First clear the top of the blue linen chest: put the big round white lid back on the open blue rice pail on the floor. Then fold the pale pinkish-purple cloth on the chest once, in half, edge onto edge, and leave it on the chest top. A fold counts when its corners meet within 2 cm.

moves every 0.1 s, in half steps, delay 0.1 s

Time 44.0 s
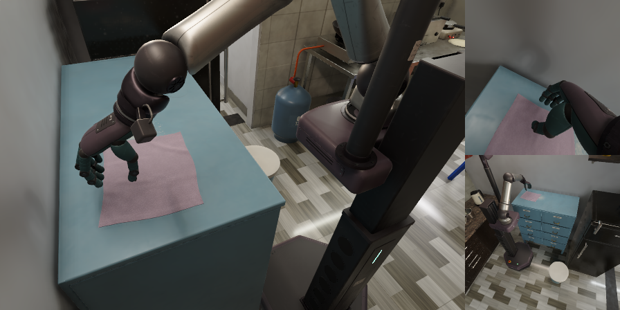C541 R446596338498600503402499480044t515517625i521576625m504577625r487577621l473579609e542507391

R471544435500480503500
R486524462
hold
R500500497498498501500
hold
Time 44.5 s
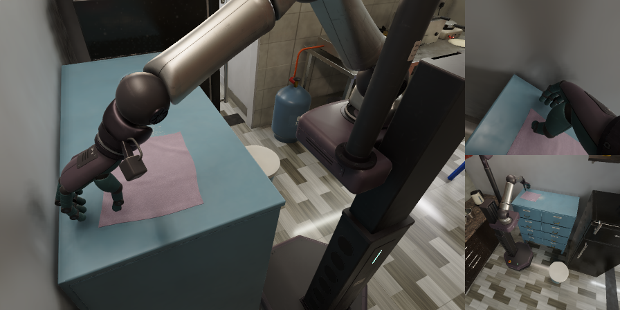C541 R441603327497600503405498469044t515517625i521576625m504577625r487577621l473579609e534516387

R501500502
R501502502t500506499i500496500m500496500r500495500l500494500
R506516500
R508532501i500496500m500496500r500495500l500495500
R510538502t500503500i500496500m500496500r500496500l500495500
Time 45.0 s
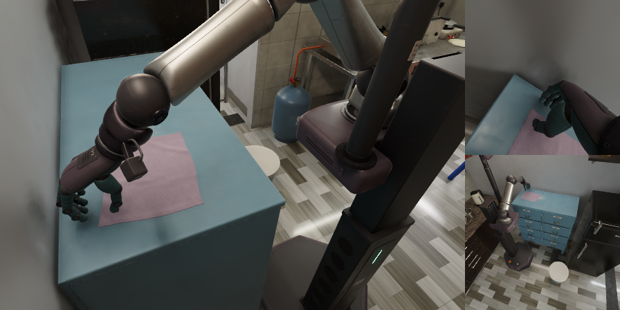C541 R441604327496600503405497469036t515522624i521573625m504573625r487573621l473574609e534517387

R510534502i500496500m500496500r500496500l500495500
R511522504t500503500i500496500m500496500r500496500l500495500
R511512504t500503500i500496500m500496500r500496500l500495500
R511504504t500503500i500496500m500496500r500496500l500495500
R511504504t500503500i500496500m500496500r500496500l500495500
